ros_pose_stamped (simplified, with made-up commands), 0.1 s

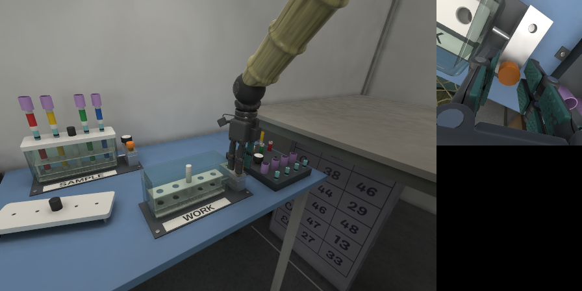R 676 -160 946, 1 0 -100, 26 -97 0, 36. Camera 272 218 1244, 74 -53 -40, -56 -83 6
pose: {position: {x: 0.6760, y: -0.1596, z: 0.9465}, orientation: {x: -0.991, y: -0.132, z: -0.005, w: 0.001}}
gripper: {position: 0.0359}

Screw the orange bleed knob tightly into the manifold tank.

pose: {position: {x: 0.6757, y: -0.1589, z: 0.9452}, orientation: {x: -0.981, y: -0.196, z: -0.004, w: 0.001}}
